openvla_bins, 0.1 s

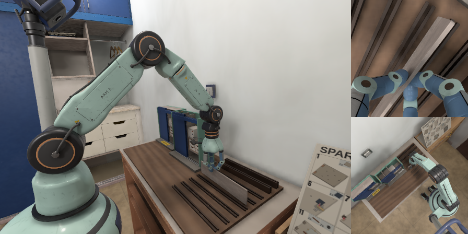R 169 230 720, 8 98 20, 85 -18 49, 0, tips 0 -10 147, 4 5 146, -6 5 145. Base. Camera 476, -8 -97 -21

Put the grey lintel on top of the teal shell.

127 114 125 128 127 128 43 128 128 128 128 128 128 128 128 128 128 128 128
